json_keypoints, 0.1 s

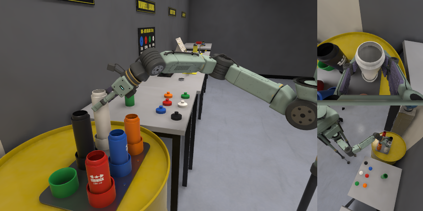R 869 359 183, 69 39 -61, 49 -87 0, 54. Base. Camera 342 811 452, 48 -79 -39, -85 -52 0
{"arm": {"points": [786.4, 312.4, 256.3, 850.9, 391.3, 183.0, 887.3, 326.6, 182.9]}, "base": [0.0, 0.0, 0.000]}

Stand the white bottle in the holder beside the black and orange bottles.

{"arm": {"points": [786.4, 312.3, 229.3, 854.4, 385.2, 156.0, 883.9, 332.7, 155.9]}, "base": [0.2, -0.1, 0.000]}
